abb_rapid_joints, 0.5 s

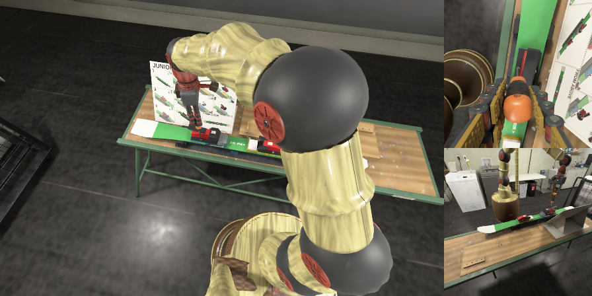R joints -40 10 25 86 -1 59 -59, 477 366 246, 0 -2 -100, 99 16 -1, 31. Torso joints 254. Base. Camera 39 205 867, 46 6 -89, 14 -99 0
MoveAbsJ [-39.6,9.9,25.5,85.9,-0.8,59.4,-59.0], vmax, fine, tool0;
g_MoveTo 31.0;
Set_torso [254.1];
Set_base [0.0,0.0,0.0];

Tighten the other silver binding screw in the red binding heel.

MoveAbsJ [-38.8,10.1,25.6,85.8,0.5,59.4,6.1], vmax, fine, tool0;
g_MoveTo 21.7;
Set_base [-0.2,0.2,0.0];
